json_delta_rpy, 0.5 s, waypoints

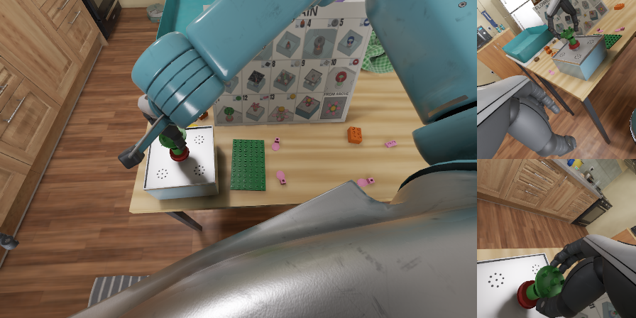R 410 10 162, 2 1 -100, 95 31 2, 51, tips 14 13 124, 24 78 125, 6 80 125. L 291 324 162, -14 -13 -98, -76 65 2, 28, tips 15 -17 124, 15 -77 126, 7 -43 74. Base. Camera 147 -26 489, 42 -19 -89, -41 -91 0

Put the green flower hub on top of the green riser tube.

{"right": {"position": {"x": -7.9, "y": 3.6, "z": -3.6}, "rotation": {"roll": -0.8, "pitch": 2.0, "yaw": 0.0}, "grip": 0.38, "thumb": {"thumb_x": 1.2, "thumb_y": 14.0, "thumb_z": -1.5}, "index": {"index_x": -1.3, "index_y": -5.8, "index_z": -0.3}, "middle": {"middle_x": 0.6, "middle_y": -7.4, "middle_z": -1.2}}, "left": {"position": {"x": 0.0, "y": 0.0, "z": 0.1}, "thumb": {"thumb_x": -0.7, "thumb_y": 0.5, "thumb_z": 0.0}, "middle": {"middle_x": 0.0, "middle_y": 0.0, "middle_z": 0.1}}}
